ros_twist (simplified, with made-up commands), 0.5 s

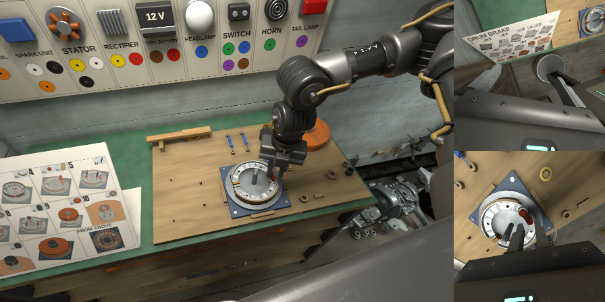R 421 -269 105, 1 1 -100, -51 -86 -1, 22. L 373 342 496, 16 -15 -97, -55 -84 4, 110. Base. Head -18 50. Camera 124 -25 628, 61 -20 -77, -31 -95 0

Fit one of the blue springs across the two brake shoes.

right_twist: {linear: {x: 0.153, y: 0.008, z: 0.052}, angular: {x: 0.01, y: 0.00, z: -0.87}}
right_gripper: {position: 0.056}
left_twist: {linear: {x: 0.000, y: 0.000, z: 0.000}, angular: {x: 0.00, y: 0.00, z: 0.00}}
left_gripper: {position: 0.110}
cmd_vel: {linear: {x: 0.000, y: 0.000}, angular: {z: 0.000}}
head: {pan: 0.00, tilt: 0.00}
